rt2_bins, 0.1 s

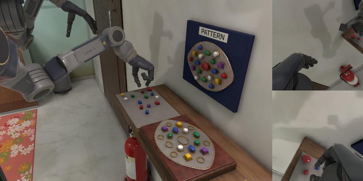R 523 95 49, -2 0 -100, 99 -11 -1, 8, tips 15 30 125, 15 64 125, 6 43 74, -10 41 66, -21 39 60. L 334 341 232, 0 0 -100, -100 0 0, 96, tips 15 12 123, 21 -106 124, 4 -106 125, -13 -107 122, -28 -104 102. Base. Camera 227 -611 424, 31 83 -47, 93 -37 -4

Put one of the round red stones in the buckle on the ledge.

0 128 129 124 128 128 124 231 128 128 128 128 128 128 128 128 128 128 128 128 128 128 128 128 128 128 128 128 128 0 128 128 128 128 128 128 128 128 128 128 128 128 128 128 128 128 128 128
